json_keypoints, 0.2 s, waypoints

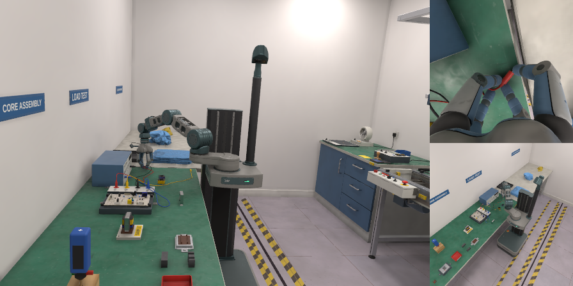R -339 -496 21, 7 4 -100, -46 89 0, 4, tips 0 -11 158, 44 0 157, 0 12 158, -32 0 157. Base. Camera 1808 -324 607, -97 14 -18, 13 99 6
{"arm": {"points": [-347.7, -500.0, 140.6, -333.4, -506.3, 21.1, -344.2, -485.1, 21.0], "thumb": [0.0, -11.2, 158.4], "index": [43.9, 0.0, 157.1], "middle": [0.0, 11.6, 157.5], "ring": [-32.2, 0.0, 157.2]}, "base": [0.0, 0.0, 0.000]}

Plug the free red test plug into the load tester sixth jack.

{"arm": {"points": [-348.4, -499.5, 152.4, -334.5, -503.7, 32.9, -343.7, -485.9, 32.9], "thumb": [0.0, -7.8, 156.7], "index": [42.7, 0.0, 157.8], "middle": [0.0, 8.2, 155.6], "ring": [-32.3, 0.0, 157.1]}}
